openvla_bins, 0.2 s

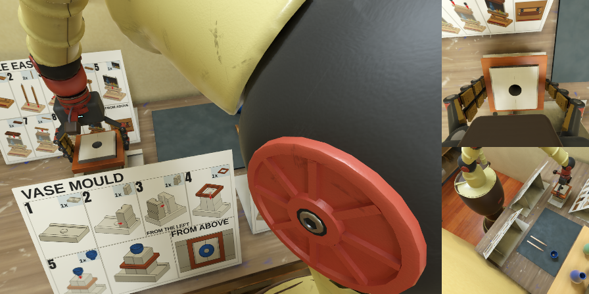R -328 12 707, -4 66 75, 97 -17 20, 123. Base. Camera 674, 4 -66 -75

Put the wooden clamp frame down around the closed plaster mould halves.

127 138 139 128 128 128 212 128 128 128
